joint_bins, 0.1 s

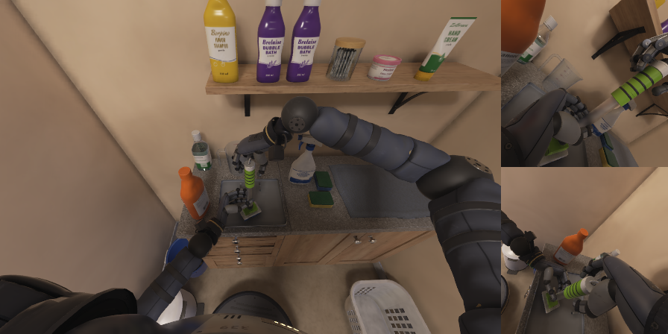R joints 82 23 -75 105 84 -67 3, 458 60 1146, 0 -1 -100, 22 97 -1, 42, tips 15 18 124, 24 75 125, 6 75 126, -10 40 66, -21 40 59. L joints -17 17 -20 111 -5 4 102, 458 66 996, 46 -89 1, -89 -46 -6, 16, tips 14 -31 124, 21 -63 125, 5 -62 125, -13 -62 122, -28 -59 109. Torso joints 811. Base. Head 8 47. Camera 128 12 1522, 67 10 -74, 14 -99 0

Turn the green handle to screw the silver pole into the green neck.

128 128 128 128 128 128 128 87 128 130 128 128 126 128 128 126 128 128 128 128 128 128 128 128 128 128 128 128 128 128 4 128 128 128 128 128 128 128 128 128 128 128 128 128 128 128 128 128 128 128 128 128
